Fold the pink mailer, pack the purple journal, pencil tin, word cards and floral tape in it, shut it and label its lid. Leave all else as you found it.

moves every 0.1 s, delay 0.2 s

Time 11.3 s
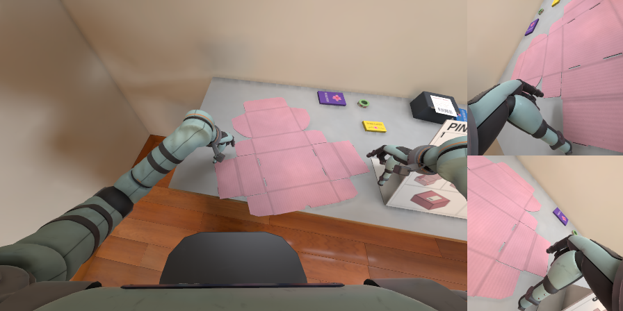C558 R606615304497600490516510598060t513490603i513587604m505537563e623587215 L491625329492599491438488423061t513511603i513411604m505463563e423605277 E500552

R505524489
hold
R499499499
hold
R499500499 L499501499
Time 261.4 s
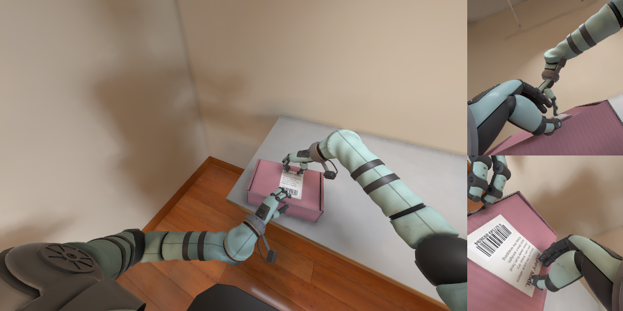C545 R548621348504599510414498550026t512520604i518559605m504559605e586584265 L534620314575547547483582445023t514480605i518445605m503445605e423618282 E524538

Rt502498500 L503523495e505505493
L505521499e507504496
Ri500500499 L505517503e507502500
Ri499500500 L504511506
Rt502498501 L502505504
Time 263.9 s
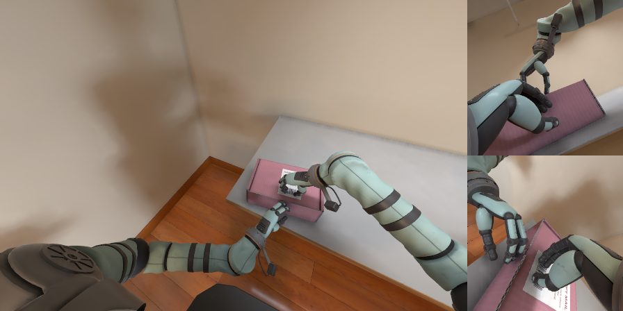C545 R540620325503599510414498550023t513522604i518557605m503557605e597592251 L535633312575547547483582445019t513476605i518445605m504444606e425620279 E524538

R500487499i500501500
Lm500499500
hold
Lm500501500
R499498499
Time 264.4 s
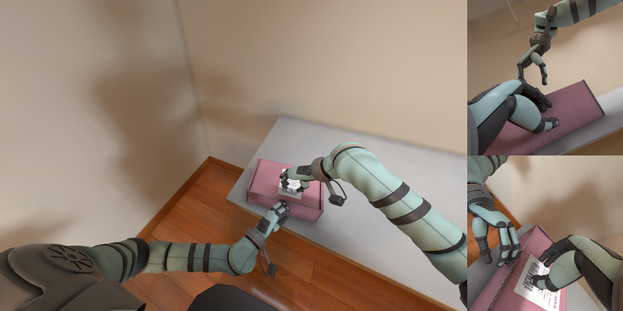C545 R541615325503599510414498550026t512520605i518559605m503558605e599589252 L535633312575547547483582445020t513476605i518445605m503443605e425620279 E524538

Lm500501500
Lm500501500
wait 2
R514492491t500497500i500504500m500504500 L491491492
R528486483t500491500i500509500m500510500 L481484485t500502500i500498500m500498500
R533483480t500486500i500514500m500514500 L475481485500498500500t500508500i500492500m500493500
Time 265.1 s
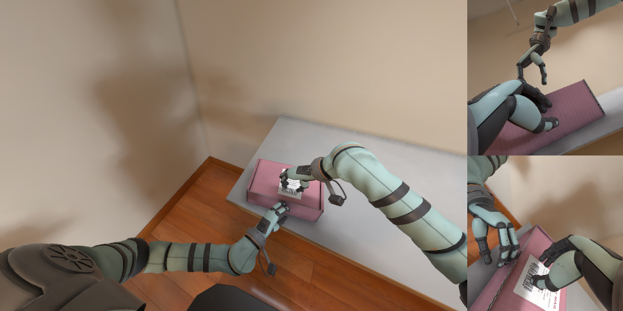C545 R543613324504599510414498550027t512519605i518559605m503559605e601588251 L534632311575547547483582445019t513476605i518445605m503445605e424620278 E524538

R533483480t500486500i500513500m500514500 L471479490500496500500t500513500i500487500m500487500
R533484481i500509500 L467478497500495499500t500517500i500484500m500484500e472490493
R534484481 L464478502501494499500t500515500i500486500m500486500e471488494
R534484481 L462477504501492500500e471487491
R533484481 L461476504501492500500e471485490
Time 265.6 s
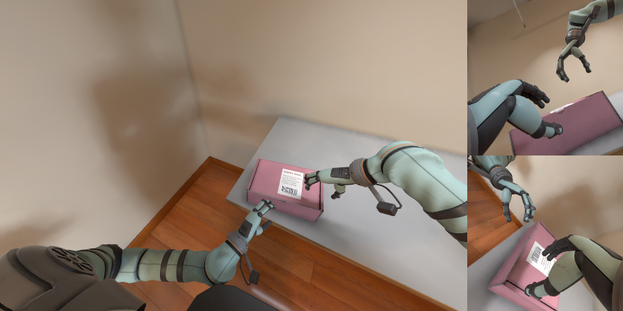C545 R561605314503599510414498550059t512504605i518575605m503576605e614583239 L517621308571547552486582444052t512493605i518428606m503428606e408615273 E524538

R533484481 L461476504500492499500e472483490
R533483481 L461476504500492499500
R533483481 L461476504501492500500
R530485483 L464478504501492500500e476482483
R519491489 L478486503e487491485
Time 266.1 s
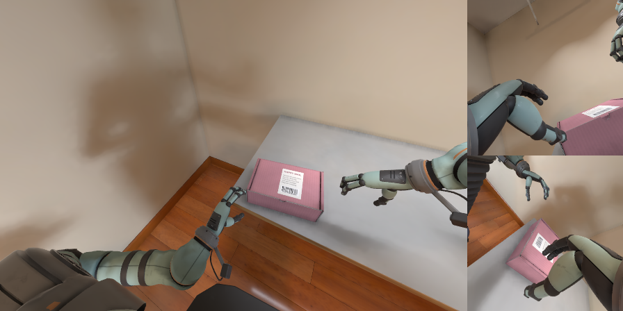C545 R580597304503599510414498550060t512503605i518576605m503576605e623575225 L495608310563547561494582442061t512498605i518424606m503425606e392604267 E524538

L492495501e497498492
Le501501498
L500499500500499500500
hold
hold
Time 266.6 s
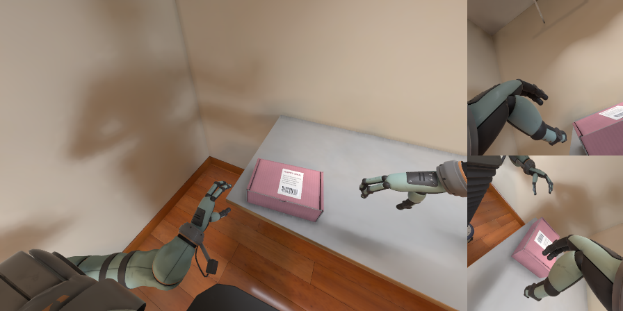C545 R585595301503599510414498550060t512503605i518576605m503576605e625573222 L489605311560547564497582443061t512498605i518424606m503425606e388602263 E524538

hold
R499498499
hold
hold
hold
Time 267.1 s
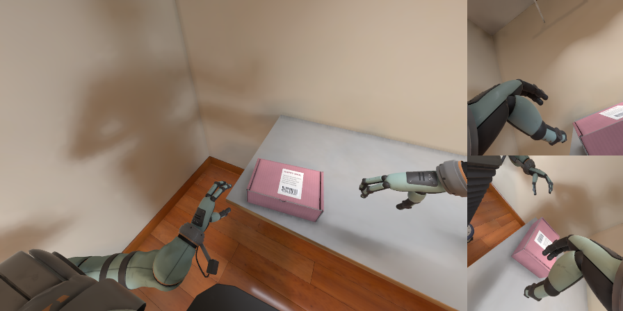C545 R584595301503599510414498550060t512503605i518576605m503576605e625573222 L489605311560547564497582443061t512498605i518424606m503425606e388602263 E524538

hold
hold
hold
hold
hold
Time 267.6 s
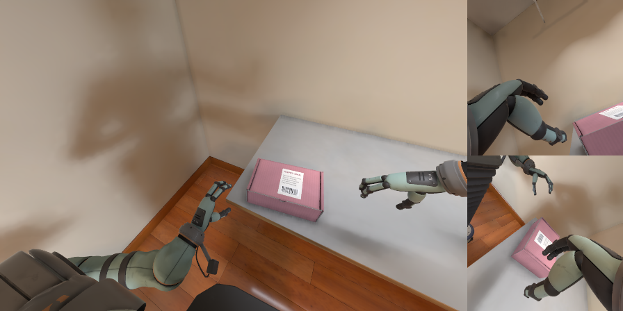C545 R584595301503599510414498550060t512503605i518576605m503576605e625573222 L489605311560547564497582443061t512498605i518424606m503425606e388602263 E524538

done
